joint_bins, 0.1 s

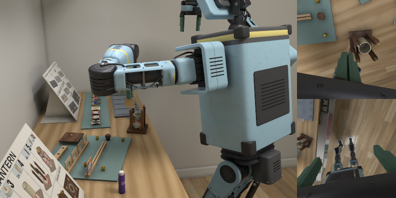R joints 135 23 -80 81 119 -115 67, 417 -113 491, 0 0 -100, 0 -100 0, 110. L joints 88 70 -68 126 90 -100 84, 359 322 200, 1 0 -100, 47 -88 0, 1. Torso joints 498. Base. Camera -634 963 578, 76 -57 -31, -60 -80 1

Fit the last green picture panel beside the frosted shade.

128 128 128 128 128 128 128 255 131 114 128 121 128 124 149 1 128 128 128 128
